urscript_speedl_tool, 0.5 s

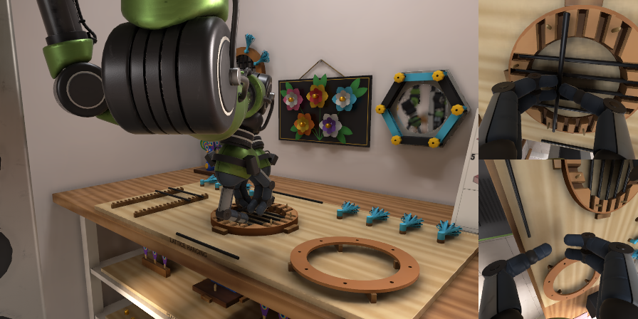R 17 228 691, 22 95 22, 67 -31 68, 17, tips 0 -18 129, 12 16 130, -12 16 131. L 23 275 899, -7 99 14, 67 15 -73, 1, tips 0 10 128, 12 -9 131, -12 -9 130. Base. Camera 1048, 0 17 99, 100 2 0

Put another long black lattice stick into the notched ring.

speedl(in_tool([0.000, 0.000, 0.000, 0.00, 0.00, 0.00]), a=5) # right
rq_move(221) # right
set_thumb([0.000, 0.000, 0.000]) # right
set_index([0.000, 0.000, 0.000]) # right
set_middle([0.000, 0.000, 0.000]) # right
speedl(in_tool([0.001, -0.003, -0.011, 0.00, 0.00, 0.00]), a=5) # left
rq_move(255) # left
set_thumb([0.000, 0.000, 0.000]) # left
set_index([0.000, 0.000, 0.000]) # left
set_middle([0.000, 0.000, 0.000]) # left
set_base([0.000, 0.000, 0.000])
